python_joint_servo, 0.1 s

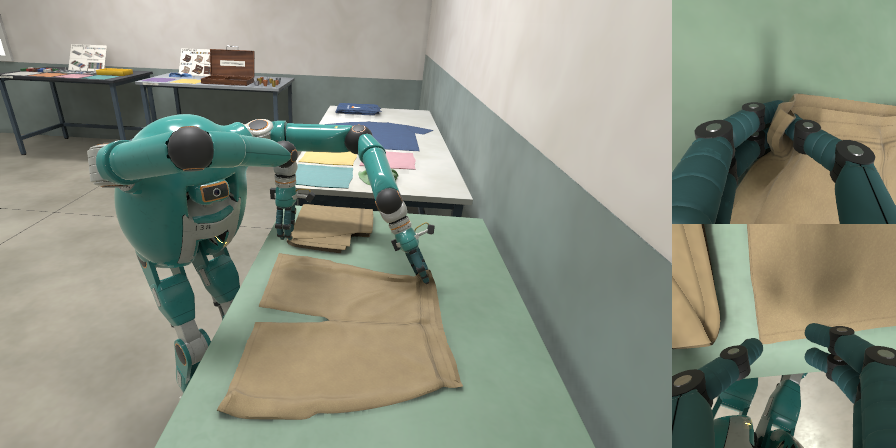R joints 132 23 -89 102 -75 72 -19, 343 120 909, 2 2 -100, 55 -84 -1, 34, tips 0 -26 146, 12 25 146, -12 25 147. L joints 103 65 -92 81 -114 48 6, 713 295 840, 57 6 -82, 57 -75 34, 0, tips 0 5 145, 12 -5 147, -12 -5 147. Torso joints 410. Base. Camera 1178 -589 1479, -60 66 -45, 73 68 3
right.servo_j([2.313, 0.401, -1.555, 1.786, -1.310, 1.262, -0.332])
right.gripper.move(0.034)
right.move_thumb(0.000, -0.026, 0.146)
right.move_index(0.012, 0.025, 0.146)
right.move_middle(-0.012, 0.025, 0.147)
left.servo_j([1.805, 1.134, -1.609, 1.417, -1.984, 0.841, 0.113])
left.gripper.move(0.000)
left.move_thumb(0.000, 0.005, 0.145)
left.move_index(0.012, -0.005, 0.147)
left.move_middle(-0.012, -0.005, 0.147)
torso.move(0.410)
base.move(0.000, 0.000, 0.000)

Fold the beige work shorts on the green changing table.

right.servo_j([2.286, 0.328, -1.581, 1.742, -1.333, 1.245, -0.301])
right.gripper.move(0.035)
right.move_thumb(0.000, -0.027, 0.146)
right.move_index(0.012, 0.025, 0.147)
right.move_middle(-0.012, 0.026, 0.147)
left.move_thumb(0.000, -0.024, 0.126)
left.move_index(0.012, 0.018, 0.133)
left.move_middle(-0.012, 0.019, 0.133)
